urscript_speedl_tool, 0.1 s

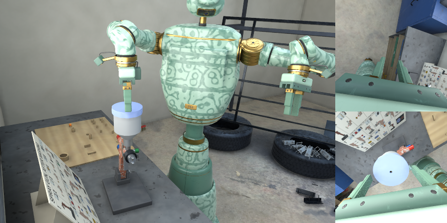R -121 300 816, 1 100 -1, -18 1 98, 110. L 428 315 817, -11 94 -32, -84 -26 -48, 34. Base. Camera 708, 2 37 93, 100 -4 0

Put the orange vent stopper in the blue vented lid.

speedl(in_tool([-0.002, -0.004, -0.003, 0.00, 0.00, 0.00]), a=5) # right
rq_move(0) # right
speedl(in_tool([0.000, 0.000, 0.000, 0.00, 0.00, 0.00]), a=5) # left
rq_move(177) # left
set_base([0.000, 0.000, 0.00])
